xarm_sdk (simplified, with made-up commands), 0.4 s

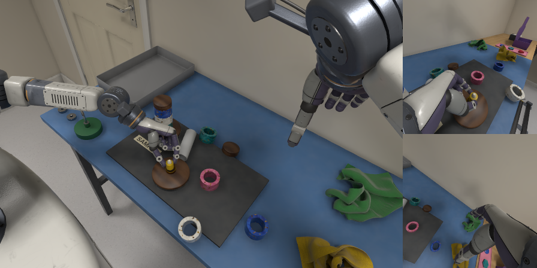R 457 -183 406, 0 0 -100, 100 0 0, 96, tips 15 -12 123, 21 106 124, 4 106 125, -13 107 122, -28 104 102. L 416 99 78, -32 -59 -74, -87 50 -2, 7, tips 15 -31 124, 15 -61 125, 7 -45 63, -10 -42 56, -22 -42 51. Camera 119 -219 675, 54 39 -74, 63 -78 5
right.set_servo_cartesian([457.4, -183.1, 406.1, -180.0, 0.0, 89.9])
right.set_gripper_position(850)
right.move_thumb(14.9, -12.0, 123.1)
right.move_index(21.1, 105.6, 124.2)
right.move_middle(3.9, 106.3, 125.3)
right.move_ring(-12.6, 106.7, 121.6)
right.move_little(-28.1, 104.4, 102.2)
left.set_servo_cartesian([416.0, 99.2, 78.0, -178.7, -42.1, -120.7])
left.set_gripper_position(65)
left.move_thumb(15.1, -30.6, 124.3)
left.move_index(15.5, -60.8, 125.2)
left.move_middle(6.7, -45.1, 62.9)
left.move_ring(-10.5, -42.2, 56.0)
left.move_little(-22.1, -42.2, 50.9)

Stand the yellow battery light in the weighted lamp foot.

right.set_servo_cartesian([457.7, -183.4, 405.9, -180.0, 0.0, 89.9])
left.set_servo_cartesian([419.0, 98.8, 73.5, -181.8, -41.3, -118.6])
left.set_gripper_position(0)
left.move_thumb(16.8, -49.3, 118.0)
left.move_index(18.5, -43.2, 118.6)
left.move_middle(6.6, -45.2, 62.9)
left.move_ring(-10.6, -42.4, 55.7)
left.move_little(-21.5, -41.8, 50.9)
